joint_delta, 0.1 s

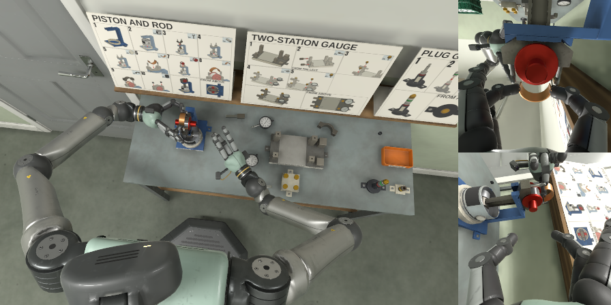R joints 38 51 -99 106 43 6 51, 524 -56 183, 70 71 3, 2 -6 100, 54, tips 0 -37 145, 23 103 129, 0 35 147, -23 103 129. L joints 54 44 -80 75 -17 59 -45, 574 72 223, -1 -100 -3, 100 -1 3, 43, tips 0 32 129, 23 -78 145, 0 -29 130, -23 -84 143. Torso joints 849. Base. Camera 165 -145 1307, 27 3 -96, 12 -99 0

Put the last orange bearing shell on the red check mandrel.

R500500500500500500500501i500500500m500500500r500500500 L498493494491502500493485t500494498i500500500m500509497r500495497 B500500500
